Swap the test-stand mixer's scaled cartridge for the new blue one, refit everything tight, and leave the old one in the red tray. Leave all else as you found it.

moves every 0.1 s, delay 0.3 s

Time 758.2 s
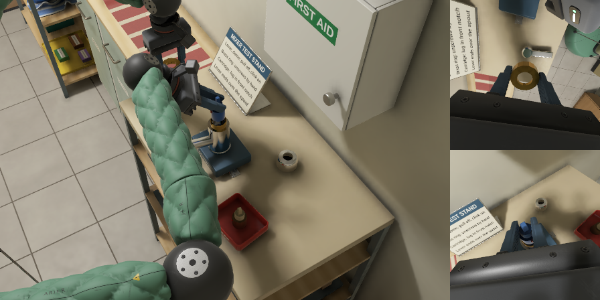C552 R498723460580559512515500401023e487687332 L465723491500600500413500450048e355680552

R499511499e498489505
R499516498e499498504
R499517498
R499517499
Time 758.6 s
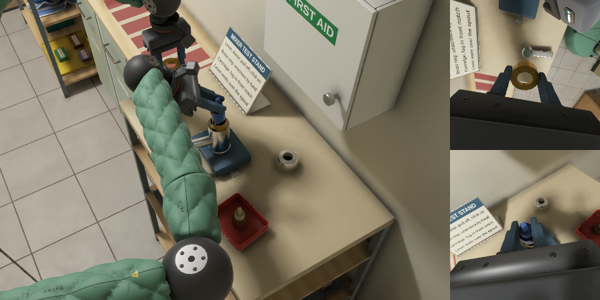C552 R498725461580559512515500401023e487686332 L464723491500600500413500450048e355680553

R500513499
R499511499
R499506499
hold
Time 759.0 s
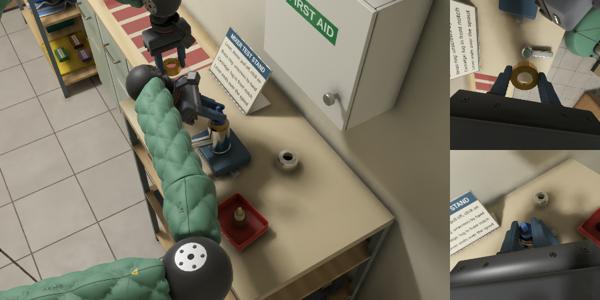C552 R498733460580559512515500401023e487686332 L465723491500600500413500450048e355680552

hold
hold
R499501499
R499499499500500500524
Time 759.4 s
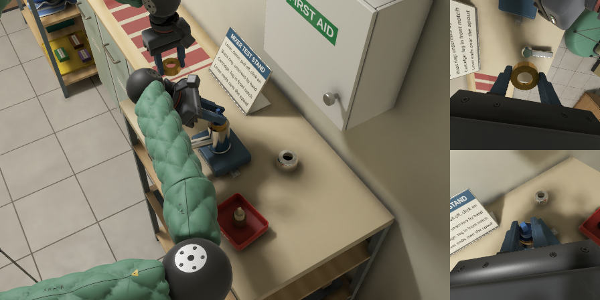C552 R498734460580559512515500401023e487687332 L464723491500600500413500450048e355680552

hold
hold
hold
R497496498500500500532
R489490497
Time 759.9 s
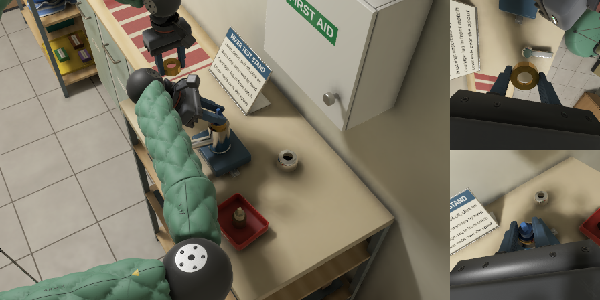C552 R498735460580559512515500401037e487687333 L465723491500600500413500450048e355680552

R480484496
R474478494500499500500
R475476491500497500500e497475500
R488474479500493500500e499463479
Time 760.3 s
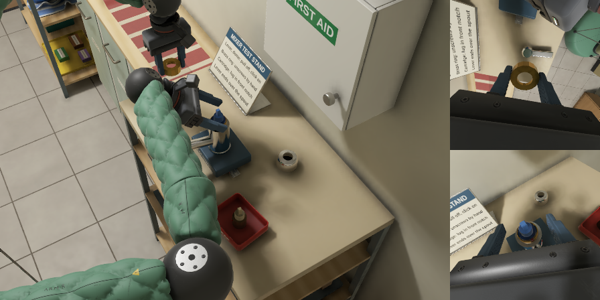C552 R497733460580559512515499401079e487686333 L465723491500600500413500450048e355680552

R503474468500488500500e503470454
R517480461501484500500e506489437
R524487462501482500500e505500433 L502497496
R529500471500482500500 L509495489
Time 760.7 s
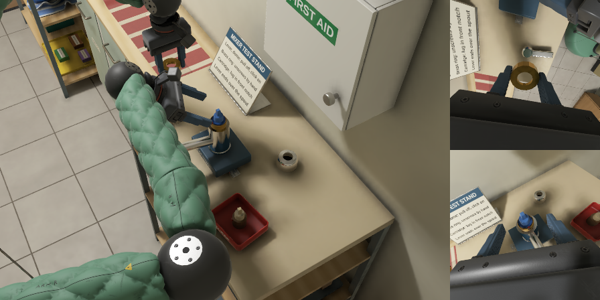C552 R488724456580559516520499402079e486676329 L465723491500600500413500450048e355680552

R531512481500482500500 L518493480
R533525491501482500500 L528490470
R534533496501483499500e501529470 L533489464e549486483
R534537498501483499500e501537475 L536489460e552484479
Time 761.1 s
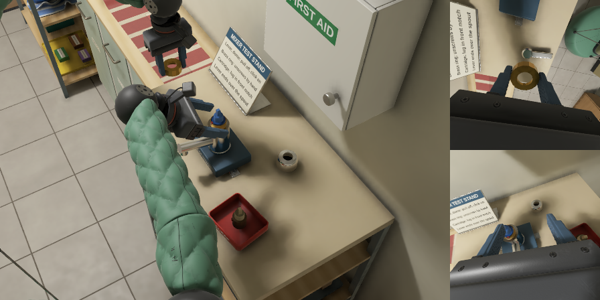C552 R497719442574558534543500410079e488673302 L466722489500600500413500450048e357679552

R533537498501483499500e501539478 L535491459
R532537498501483500500e500534484 L533499461
R533537499501482499500e499524487 L532508463
R532537499501483499500e499516493 L524517472
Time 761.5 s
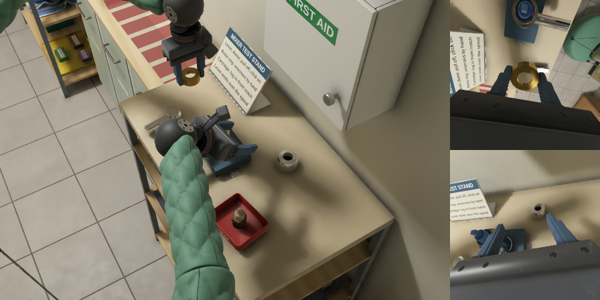C552 R512732440563558552564500423079e489684287 L480719476500600500413500450048e375673546

R532534499501484500500 L517515481499499499500
R526527499500487500500 L508509491
R518519499500490499500 L501501496
R508510499
